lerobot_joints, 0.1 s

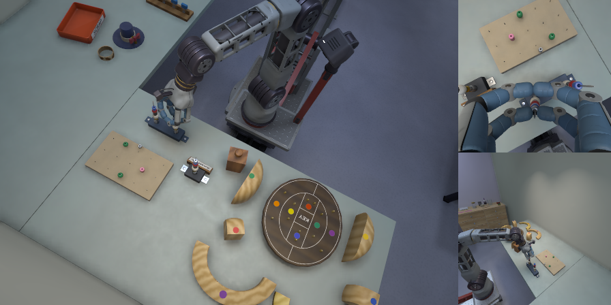R joints 26 -5 100 0 62 90, 723 -214 936, 35 -17 -92, -45 -89 0, 0, tips 18 -8 130, 18 6 130, -18 10 131, -18 -10 131. Torso joints 54. Base. Camera 1119 85 1781, -41 -8 -91, -45 89 12
{"j1.pos": 26.4, "j2.pos": -4.8, "j3.pos": 99.7, "j4.pos": -0.1, "j5.pos": 62.1, "j6.pos": 90.2, "grip.pos": 0, "thumb_x.pos": 18.4, "thumb_y.pos": -8.1, "thumb_z.pos": 130.0, "index_x.pos": 18.4, "index_y.pos": 5.8, "index_z.pos": 129.9, "middle_x.pos": -18.4, "middle_y.pos": 10.2, "middle_z.pos": 130.9, "ring_x.pos": -18.4, "ring_y.pos": -10.4, "ring_z.pos": 130.5, "t1.pos": 53.7, "forward.pos": 0.0, "left.pos": 0.0, "turn_left.pos": 0.0}

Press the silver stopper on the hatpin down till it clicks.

{"j1.pos": 26.4, "j2.pos": -4.7, "j3.pos": 98.9, "j4.pos": 0.0, "j5.pos": 62.9, "j6.pos": 90.2, "grip.pos": 0, "thumb_x.pos": 18.4, "thumb_y.pos": -7.9, "thumb_z.pos": 129.1, "index_x.pos": 18.4, "index_y.pos": 4.9, "index_z.pos": 129.3, "middle_x.pos": -18.4, "middle_y.pos": 6.7, "middle_z.pos": 129.0, "ring_x.pos": -18.4, "ring_y.pos": -7.8, "ring_z.pos": 129.0, "t1.pos": 53.7, "forward.pos": 0.0, "left.pos": 0.0, "turn_left.pos": 0.0}
